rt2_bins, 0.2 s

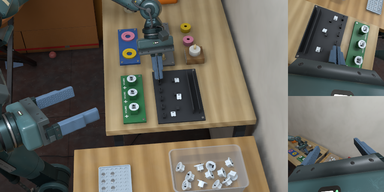R 402 -185 1280, 81 58 -7, 56 -74 37, 110. L 511 315 850, 15 -55 -83, -97 -25 -1, 2. Base. Camera 592 -748 1946, -8 66 -75, 100 9 -3

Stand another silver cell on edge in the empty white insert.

0 128 128 128 128 128 128 0 117 127 134 134 125 179 255 128 128 128
